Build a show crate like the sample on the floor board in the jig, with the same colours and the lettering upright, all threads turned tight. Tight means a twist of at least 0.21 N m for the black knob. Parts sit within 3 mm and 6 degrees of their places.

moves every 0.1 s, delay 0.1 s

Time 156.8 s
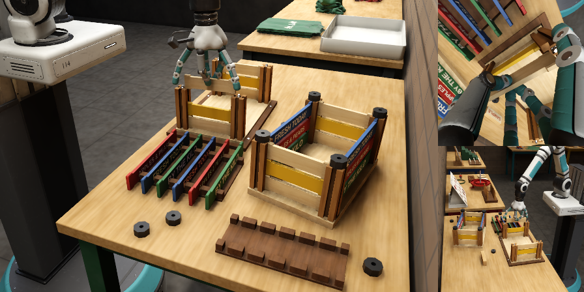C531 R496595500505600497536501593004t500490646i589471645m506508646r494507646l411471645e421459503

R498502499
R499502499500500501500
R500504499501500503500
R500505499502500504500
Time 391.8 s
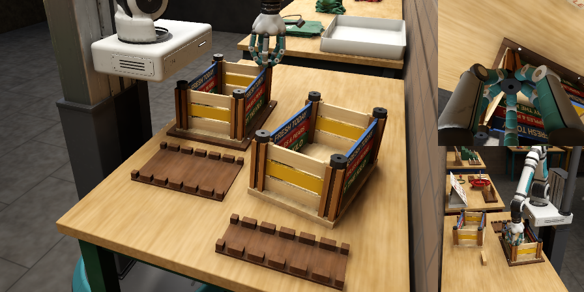C531 R541598553500600499423499436030t500477647i522494647m514519647r487519647l478493647e481459523

Rt500494500i507498499m504506499r495505499l494498499
Rt500492500i507497500r495506500l492498499
R499499500500492499500t500495500i505497500m503504500r497504500l495499500
R499499500500472500500t500499500m501501500l498500500
R499499499500455500500
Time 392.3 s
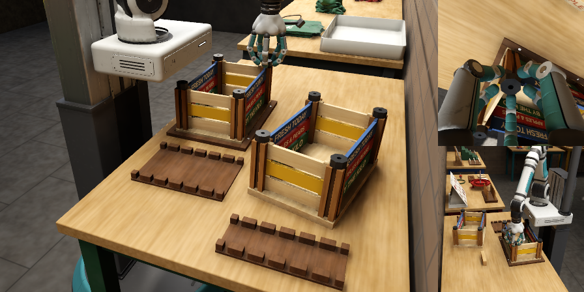C531 R541598553500600499430500428043t500470646i528491646m517524646r483524646l472491646e481459523

R499499499500450500500
R499499499500449500500
R499499499500448500500
R499499499500448500500
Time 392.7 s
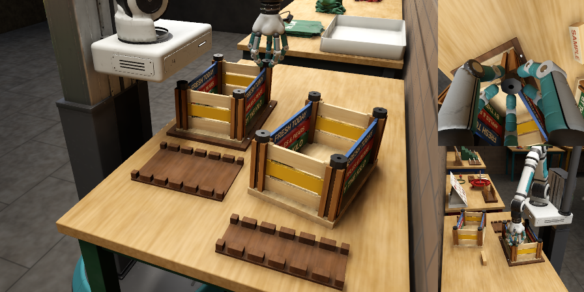C531 R541598553500600499509499400042t500471646i528491646m517524646r483524646l472491646e481458523

R499499500500448501500i499500500
R500500500500449501500
R500500499500449500500
R499499499500448500500
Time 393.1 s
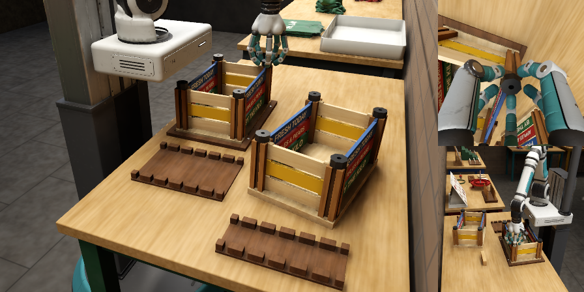C531 R541598553500600499570500428042t500471646i528491646m517524646r483524646l472491646e481459523

R499499499500448500500
R499499499500448500500
R499499499500449500500
R499499500500449500500
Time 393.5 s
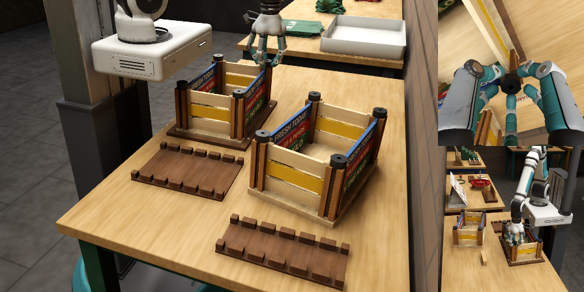C531 R541598553500600500600500499042t500471646i527491646m517524646r483524646l472491646e481458523

R499499500499448500500
R499499499499448501500
R499499499500448501500
R499500499500449500500
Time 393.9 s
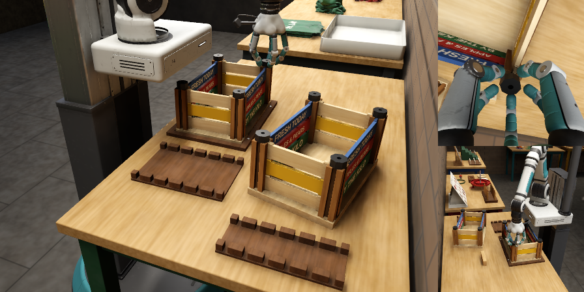C531 R541598553500600499572501570042t500471646i527491646m517524646r483524646l472491646e481459523

R499500499500449500500
R499499499500448500500
R499499499500448500500
R499499500500449500500
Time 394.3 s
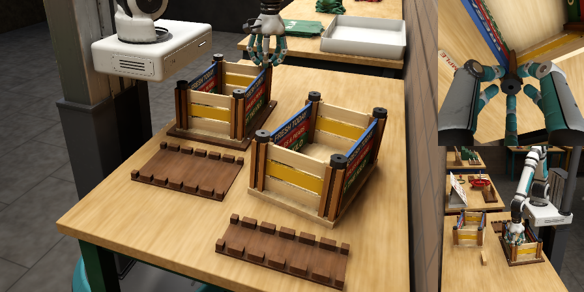C531 R541598553500600499502501600042t500471646i527491646m517524646r483524646l472491646e481459523

R499499500500449500500
R499499499500448500500
R499499499499448500500
R499499499499448500500t500502500i498501500m499498500r501498500l502500500
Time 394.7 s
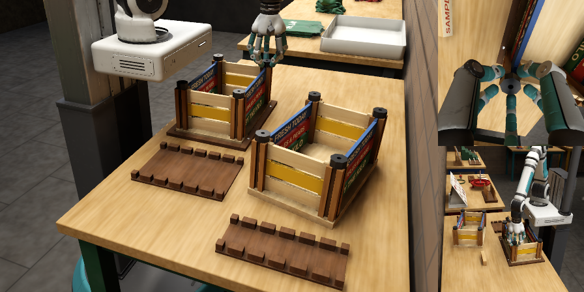C531 R541598553500600500431501572042t500471646i527491646m517524646r483524646l472491646e481458523

R499499500500448501500t500505500i496502500m498496500r502496500l504501500
R499499499500449501500
R500499499500449500500t500505500i496501500m497496500r502496500l504501500
R499499499500456500500t500505500i496501500m497496500r503496500l504501500
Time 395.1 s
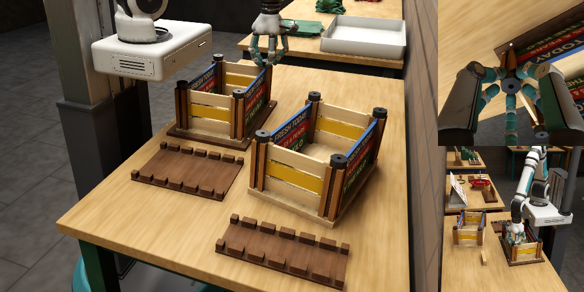C531 R541598553500600499400500503035t500475646i524492646m516521646r485521646l475492646e481459523

R499499499500476500500t500505500i496501500l504501500
Rt500501500i495501500m497496500r503496500l504502500
Rt500499500i500499500m497496500r500501500l504502500
Rt500504498i496501498m498497498r503497498l503501498
